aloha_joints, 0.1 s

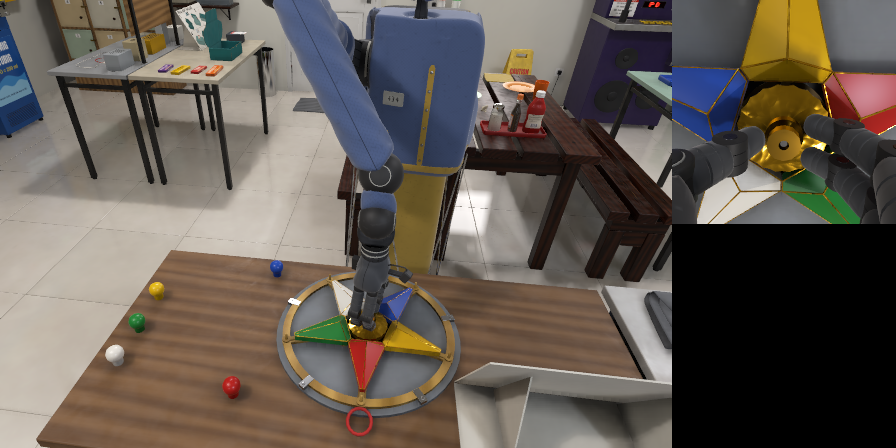R joints 123 3 -146 102 -32 22 -162, 760 0 72, 1 1 -100, 97 -23 0, 31, tips 0 -27 176, 15 26 178, -15 26 178. Torso joints 637. Base. Camera 1482 83 830, -80 -19 -57, -24 97 1
[2.149, 0.050, -2.552, 1.783, -0.555, 0.389, -2.830, 0.20, 0.000, -0.027, 0.176, 0.015, 0.026, 0.178, -0.015, 0.026, 0.178, 0.637, 0.000, 0.000, 0.000]

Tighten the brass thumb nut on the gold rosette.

[2.135, 0.068, -2.528, 1.780, -0.589, 0.382, -2.841, 0.14, 0.000, -0.023, 0.176, 0.015, 0.022, 0.178, -0.015, 0.021, 0.178, 0.638, 0.000, 0.000, 0.000]
